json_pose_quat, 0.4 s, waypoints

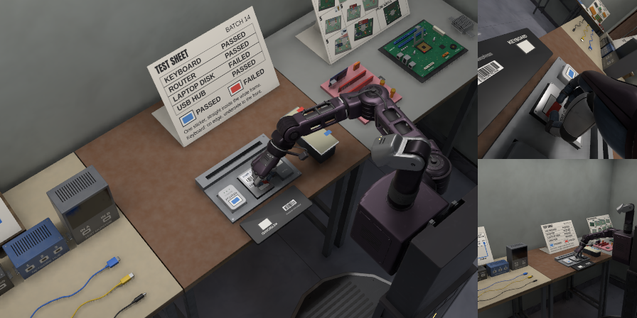R 450 86 828, 0 4 -100, -1 100 4, 6, tips 14 26 91, 15 53 91, 5 36 62, -8 34 55, -18 33 49. Base. Camera -318 766 2430, 45 -35 -82, -63 -78 -2
{"arm": {"position": [0.450, 0.086, 0.828], "rotation": [0.001, -0.004, 1.000, 0.022], "gripper": 0.006, "thumb": [0.014, 0.026, 0.091], "index": [0.015, 0.053, 0.091], "middle": [0.005, 0.036, 0.062], "ring": [-0.008, 0.034, 0.055], "little": [-0.018, 0.033, 0.049]}, "base": [0.000, 0.000, 0.000]}

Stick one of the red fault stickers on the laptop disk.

{"arm": {"position": [0.450, 0.096, 0.824], "rotation": [0.001, -0.009, 1.000, 0.022], "thumb": [0.015, 0.026, 0.090], "middle": [0.005, 0.037, 0.062], "little": [-0.018, 0.034, 0.049]}}
